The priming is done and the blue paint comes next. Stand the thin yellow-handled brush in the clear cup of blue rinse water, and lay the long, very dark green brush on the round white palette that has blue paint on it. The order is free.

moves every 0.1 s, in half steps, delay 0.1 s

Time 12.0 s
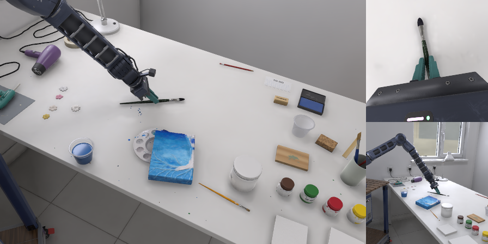C545 R494717491560579513521500402012e394575435

R492456440500466500500
R490468425500460500500e376516548
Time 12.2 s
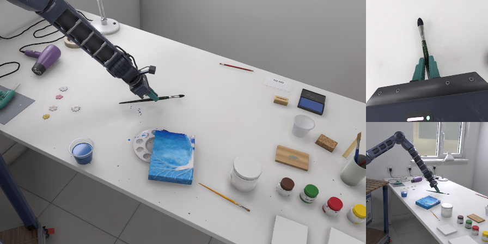C545 R494711488559579518529500404012e390570433

R488470419500458500500e384532551
R491472411500458500500e426526533
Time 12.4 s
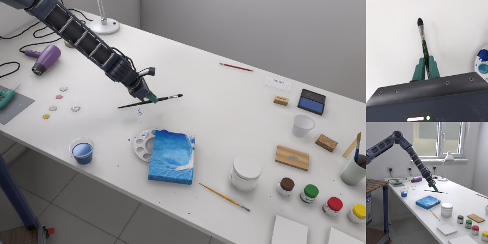C545 R492708481556579525541500409012e379571437

R489476411500456500500e464514516
R490482410500456500500e497502503
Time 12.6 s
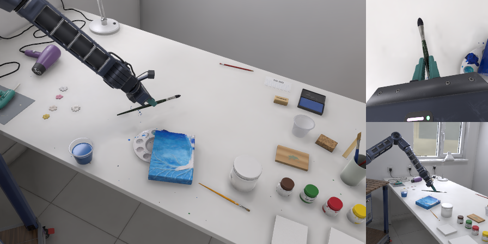C545 R491706473552579532553500415012e371573441

R489488408500456500500e521496493
R489492408500456500500e538492487
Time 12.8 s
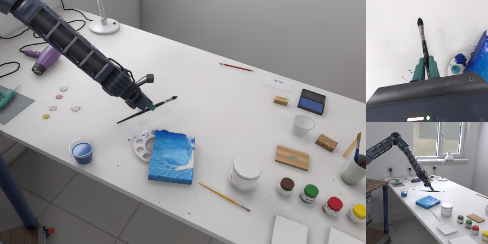C545 R490704465547579539565500424012e369574441

R488494406500456500500e548490483
R486498408501456502500e557492481
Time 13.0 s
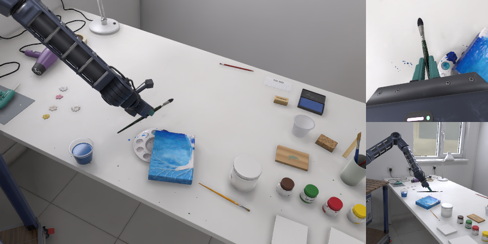C545 R489703456541579546575499434012e372573440

R486500405501456502500e566498479
R487508415501458502500e567506484
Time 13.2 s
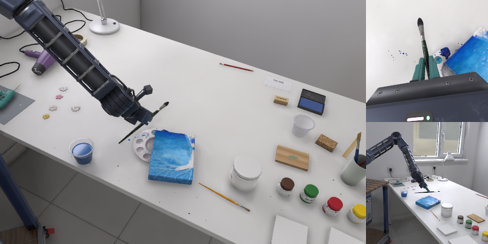C545 R488702447534579551583499445012e377572438

R488516429500464500500
R493516454500476500500
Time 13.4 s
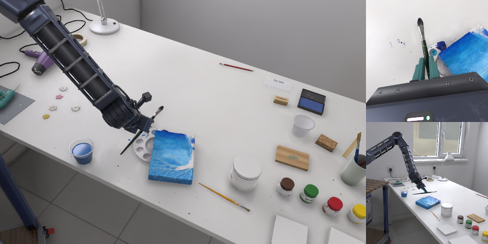C545 R487703439526579556590500457012e383573437

R497510477498488501500
hold
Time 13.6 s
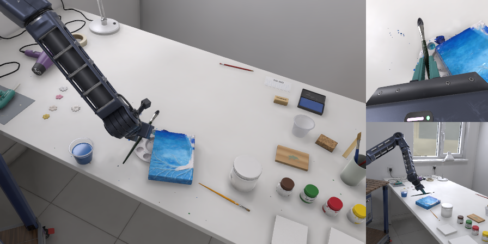C545 R486705434521579558594500466012e388574436

hold
hold
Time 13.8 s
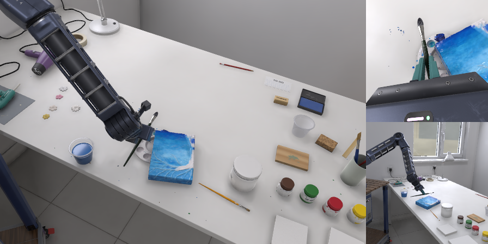C545 R486705433520579558595500467012e389574436

R501516502
R500534500e511528514
